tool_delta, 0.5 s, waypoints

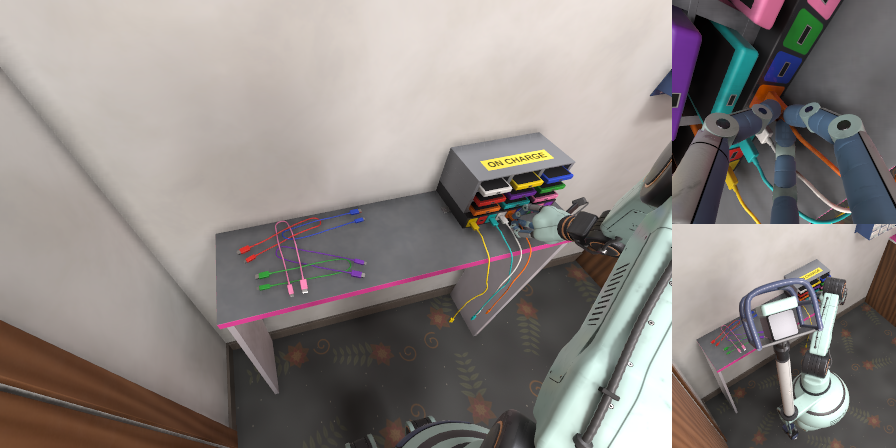R 512 646 552, -18 68 71, 18 74 -65, 3, tips 0 -12 149, 6 5 146, -6 5 146. Base. Head -15 50. Camera 1524, 0 77 64, 100 0 0

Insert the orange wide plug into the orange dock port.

R500499502500500500520t500486497i508505498m492505498 B500500500
